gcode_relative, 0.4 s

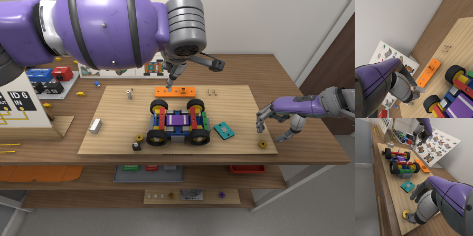R 439 -258 879, -13 12 -98, 70 71 0, 35, tips 15 22 124, 24 71 125, 6 72 125, -10 40 66. L 571 23 955, 6 34 -94, -99 17 0, 2, tips 15 -34 124, 16 -57 125, 7 -45 65, -10 -42 58. Base. Head 0 50. Camera 179 0 1254, 64 0 -77, 0 -100 0

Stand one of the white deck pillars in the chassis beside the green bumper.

T1 G91 G1 X0.0 Y0.0 Z0.0 A0.0 B0.0 C0.0 S34.0
T1 M100 (thumb) -0.9 -3.0 0.9
T1 M100 (index) 1.0 3.3 1.1
T1 M100 (middle) 0.0 0.9 1.0
T1 M100 (ring) 0.0 0.0 2.0
T2 G91 G1 X-53.4 Y-69.3 Z-3.0 A-0.1 B-0.4 C8.8 S0.1
